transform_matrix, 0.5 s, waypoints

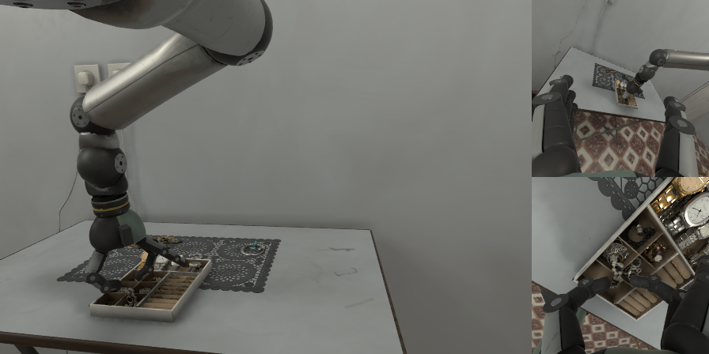R 540 -366 37, 6 -11 -99, 10 -99 11, 25, tips 0 -22 129, 23 102 129, 0 21 131, -23 102 130. L 487 1 326, 49 -84 -23, -74 -54 40, 126, tips 0 76 145, 23 -74 147, 0 -74 147, -23 -74 147. Camera -135 -221 359, 81 -55 -19, -57 -82 -3
right matrix: 0.993 0.099 0.058 0.540 0.105 -0.989 -0.108 -0.366 0.047 0.113 -0.992 0.037; gripper: 0.025; thumb: 0.000 -0.022 0.129; index: 0.023 0.102 0.129; middle: 0.000 0.021 0.131; ring: -0.023 0.102 0.130
left matrix: 0.463 -0.739 0.490 0.487 0.022 -0.543 -0.840 0.001 0.886 0.399 -0.235 0.326; gripper: 0.126; thumb: 0.000 0.076 0.145; index: 0.023 -0.074 0.147; middle: 0.000 -0.074 0.147; ring: -0.023 -0.074 0.147

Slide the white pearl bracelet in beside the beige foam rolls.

right matrix: 0.993 0.109 0.051 0.541 0.114 -0.987 -0.112 -0.367 0.038 0.117 -0.992 0.023; gripper: 0.023; thumb: 0.000 -0.021 0.129; middle: 0.000 0.020 0.131; ring: -0.023 0.102 0.129
left matrix: 0.461 -0.739 0.491 0.487 0.023 -0.543 -0.840 0.001 0.887 0.398 -0.233 0.326
